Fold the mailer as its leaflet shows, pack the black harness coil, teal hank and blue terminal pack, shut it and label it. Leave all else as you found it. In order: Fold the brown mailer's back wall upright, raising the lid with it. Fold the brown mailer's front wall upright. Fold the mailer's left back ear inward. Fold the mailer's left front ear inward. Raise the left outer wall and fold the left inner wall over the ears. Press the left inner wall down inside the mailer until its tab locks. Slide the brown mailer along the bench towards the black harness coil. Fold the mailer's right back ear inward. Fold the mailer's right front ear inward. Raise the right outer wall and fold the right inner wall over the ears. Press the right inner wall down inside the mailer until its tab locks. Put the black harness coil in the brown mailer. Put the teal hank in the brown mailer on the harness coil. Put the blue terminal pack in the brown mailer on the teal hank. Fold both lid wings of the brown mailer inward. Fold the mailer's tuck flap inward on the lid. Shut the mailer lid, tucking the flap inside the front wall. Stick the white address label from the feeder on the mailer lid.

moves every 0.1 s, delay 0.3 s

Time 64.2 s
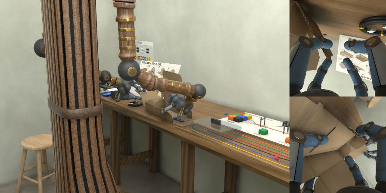C513 R542637723456558569468419548066t500456677i571498679m500542679r403495679e482560639 L493622786580550534441577525042t500530676i529506675m500469677r473500675e354539724

L517494491487511507500t500510506i517495509m501492504r484500508e503499549
L517496491486512509500i521493510m500492504e512504541
L518498492486513511500i520492507m499494502e519507540
L520500489487514511500i519490506e525509542
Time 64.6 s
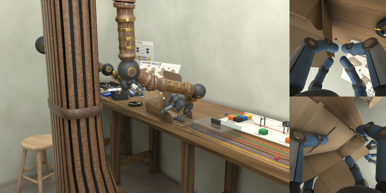C513 R542637723457558569468419549067t500456677i571498679m500542679r403494679e482560639 L499618781580559511440578520042t500529677i524509674m501468678r474500675e351537747

L523502486489514510500i517489505
Rt500495502i499503500r506509501 L524505484491514510500i516487505m505497503
Rt500493503i499506500r508509502 L525508480491513510500i516483505m511495504
Rt500490504i499508499r511509502 L526510478490510510500i516480505m515493506
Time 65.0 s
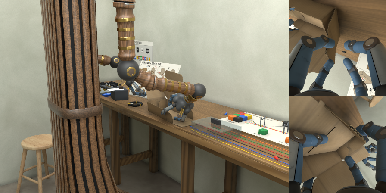C513 R543636722458559569468419550068t500454677i570497679m500542679r402491678e481560639 L505617779570569484433572519049t500535679i532512677m492466676r465500678e360539765

Rt500483505i497508499r514509503 L523511477488506513500i514477504m516490507
Rt500478505i495505499r514509503 L519516477490502517500i510475503m517487509e545518505
Rt500475505i493500499r514509503 L514525478494500521500i500483499m519481512e546518502
L511528478499499522500i490503498m521473517
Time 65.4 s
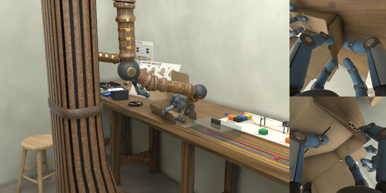C513 R544637721459558571470419549065t500457677i571505679m500542679r397495676e481560639 L513619774555575464425564518036t500535679i546497682m489479668r465500679e374544774

L510524478504499521500i488509497m523460522
Rt500492502i500496501 L507518488511498519500i491509498m505484506
Rt500488503i500492502r513506503 L503510494516498516500m493504497
Rt500483503i499490502r513507503 L501510495518499514500i498502499m491510495
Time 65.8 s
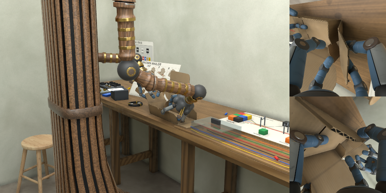C513 R543637722458558570470418549065t500457677i570504678m500542679r399499677e481560639 L516628767534587465411542516056t500535679i540495680m509459683r465500679e391550773

Rt500478504i497492502 L501513496519499513500m494508496e528508491
Rt500476504i495497500r513507502 L502515497517498512500i498502499e528508488
Rt500475505i493504499r513508502 L502517498514499511500
L501519500508500509500i498502500
